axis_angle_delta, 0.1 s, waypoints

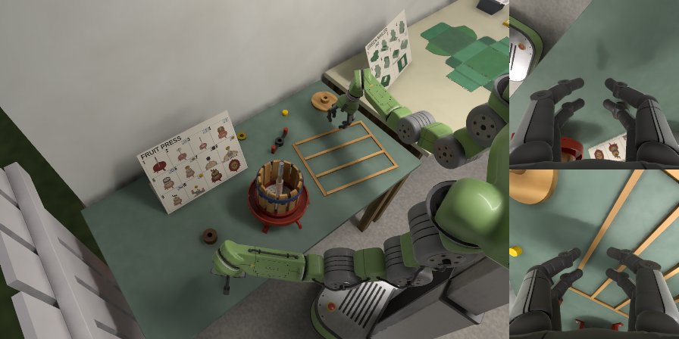R 563 -402 51, 17 10 -98, -98 -3 -17, 37, tips 19 -27 147, 18 26 146, -18 26 146, -18 -27 147. L 501 422 54, 18 -10 -98, 83 55 10, 30, tips 19 23 147, 18 -23 146, -18 -23 147, -18 23 147. Base. Camera 197 663 1220, 35 -44 -83, -78 -62 0

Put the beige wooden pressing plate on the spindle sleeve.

right position: 0.3 -0.2 -0.3; rotation: 0.57 0.82 0.01 0.3; gripper: 3.7; thumb: 0.0 0.0 0.0; index: 0.0 0.0 0.0; middle: 0.0 0.0 0.0; ring: 0.0 0.0 0.0
left position: 0.3 -0.2 -0.1; rotation: 0.56 0.83 -0.06 0.3; gripper: 3.1; index: 0.0 -0.1 0.1; middle: 0.0 0.1 0.0; ring: 0.0 -0.1 0.0
base: 4.1 -2.5 0.0
